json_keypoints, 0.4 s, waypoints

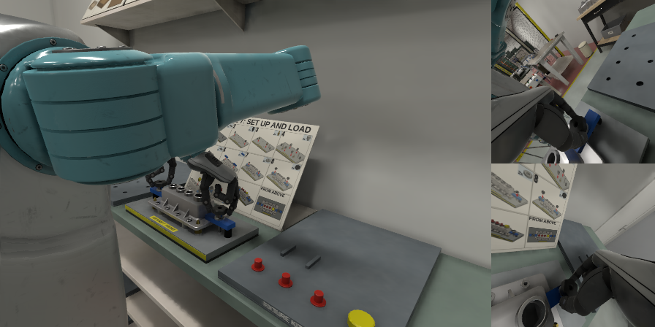R 426 -100 82, 0 1 -100, 30 -95 0, 19, tips 14 23 124, 15 70 126, 7 45 62. L 477 151 84, 0 0 -100, 85 -53 0, 18, tips 16 -23 124, 15 -69 125, 7 -44 63. Base. Camera -76 -456 355, 84 49 -25, 51 -86 4
{"right": {"points": [425.3, -100.3, 202.0, 420.0, -80.9, 82.1, 431.8, -118.4, 81.9], "thumb": [13.7, 23.3, 124.0], "index": [14.6, 70.1, 125.5], "middle": [6.7, 45.0, 62.3]}, "left": {"points": [476.8, 151.1, 203.5, 493.0, 141.0, 83.5, 460.5, 161.4, 83.5], "thumb": [15.8, -23.3, 124.4], "index": [15.5, -68.9, 125.4], "middle": [6.6, -44.5, 62.8]}, "base": [0.0, 0.0, 0.000]}

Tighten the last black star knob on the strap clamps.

{"right": {"points": [425.7, -98.2, 201.4, 418.6, -77.8, 81.3, 433.1, -119.8, 81.6], "thumb": [14.2, 19.1, 123.8], "index": [14.4, 73.5, 125.5], "middle": [6.7, 45.0, 62.2]}, "left": {"points": [477.7, 151.5, 203.3, 495.5, 140.5, 83.2, 458.9, 162.5, 83.4], "thumb": [15.8, -20.2, 124.5], "index": [15.1, -71.6, 125.5], "middle": [6.6, -44.5, 62.7]}, "base": [0.1, 0.1, 0.000]}
